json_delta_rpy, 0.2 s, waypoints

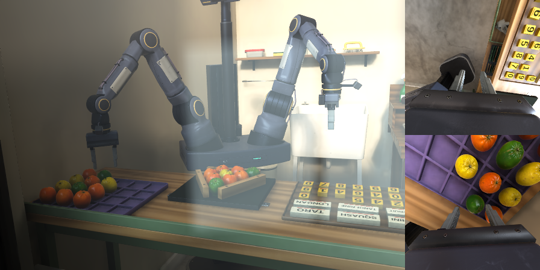R 250 -551 82, 0 0 -100, 9 -100 0, 62. L 375 281 183, 0 0 -100, 88 -47 0, 36. Base. Camera 1615 -421 443, -97 17 -20, 18 98 -5

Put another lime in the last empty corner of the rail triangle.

{"right": {"position": {"x": -3.2, "y": -5.5, "z": -0.7}, "rotation": {"roll": -0.4, "pitch": 0.3, "yaw": 0.7}}, "left": {"position": {"x": 0.0, "y": -0.1, "z": 0.0}}}
